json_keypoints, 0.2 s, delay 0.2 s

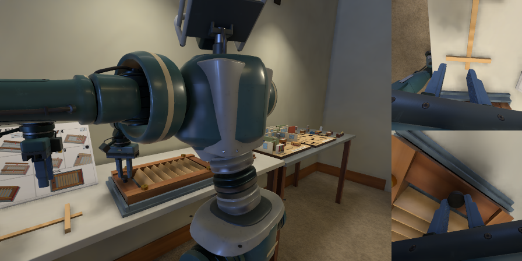R 382 131 84, 0 -2 -100, 77 63 -1, 27. L 330 369 162, 0 0 -100, 95 -32 0, 37. Base. Camera -292 403 388, 70 -69 -19, -70 -71 0
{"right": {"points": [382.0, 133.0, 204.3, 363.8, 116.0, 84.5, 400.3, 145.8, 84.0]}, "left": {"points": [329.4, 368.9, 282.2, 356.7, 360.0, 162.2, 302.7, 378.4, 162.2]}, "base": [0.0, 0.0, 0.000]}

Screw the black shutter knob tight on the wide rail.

{"right": {"points": [381.9, 135.5, 203.8, 371.5, 137.3, 83.8, 391.6, 133.8, 83.8]}, "left": {"points": [329.5, 369.8, 281.7, 356.8, 360.8, 161.7, 302.8, 379.2, 161.6]}, "base": [0.1, 0.1, 0.000]}
